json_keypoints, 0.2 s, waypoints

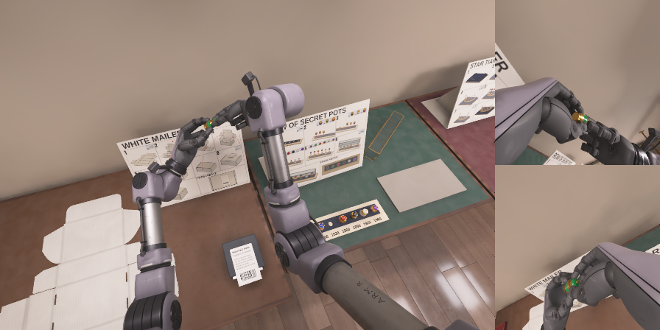R 657 -62 381, 7 89 -45, 78 -33 -53, 11, tips 15 34 124, 22 61 125, 5 59 125, -12 43 56, -28 40 51. L 658 -35 368, 1 -91 42, -100 1 4, 15, tips 15 -32 124, 22 -62 125, 5 -61 125, -12 -43 56, -28 -40 51. Base. Head -17 60. Camera 223 -20 877, 47 -15 -87, -30 -96 0
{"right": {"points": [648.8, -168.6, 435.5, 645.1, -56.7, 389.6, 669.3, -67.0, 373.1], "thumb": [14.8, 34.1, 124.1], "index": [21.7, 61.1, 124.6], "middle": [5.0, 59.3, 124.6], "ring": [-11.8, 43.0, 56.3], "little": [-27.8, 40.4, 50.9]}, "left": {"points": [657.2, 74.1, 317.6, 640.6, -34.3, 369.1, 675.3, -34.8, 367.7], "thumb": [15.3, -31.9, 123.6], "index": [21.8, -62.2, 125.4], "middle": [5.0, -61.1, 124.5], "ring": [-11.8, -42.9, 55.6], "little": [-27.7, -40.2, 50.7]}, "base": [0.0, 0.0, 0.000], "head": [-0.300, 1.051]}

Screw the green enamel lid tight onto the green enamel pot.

{"right": {"points": [651.4, -166.2, 437.7, 651.6, -56.0, 389.1, 663.4, -64.0, 375.1], "thumb": [17.6, 51.3, 118.1], "index": [20.8, 50.8, 121.0], "middle": [5.0, 51.1, 120.8], "ring": [-11.6, 43.0, 56.2], "little": [-27.6, 40.5, 51.1]}, "left": {"points": [658.0, 74.1, 317.0, 648.0, -35.2, 366.6, 667.8, -33.9, 369.5], "thumb": [15.3, -41.0, 121.6], "index": [20.8, -54.2, 123.4], "middle": [5.0, -56.1, 123.5], "ring": [-11.6, -42.5, 55.8], "little": [-27.3, -39.4, 51.4]}}
